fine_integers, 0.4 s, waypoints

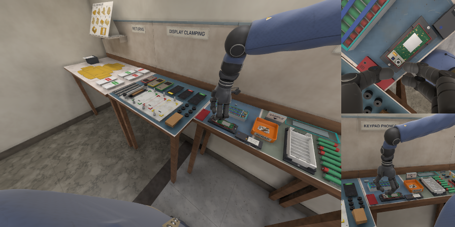R 654 88 56, 0 0 -100, -82 -57 0, 15, tips 0 -20 159, 15 18 160, -15 18 160. Camera 127 43 470, 64 41 -65, 53 -85 0
65395,8763,5625,-27838,14496,-7,1524,0,-1979,15868,1517,1820,16008,-1517,1770,15999

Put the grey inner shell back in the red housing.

65364,8790,6661,-27855,14495,42,1501,0,-2040,15887,1517,1752,16013,-1517,1752,15999
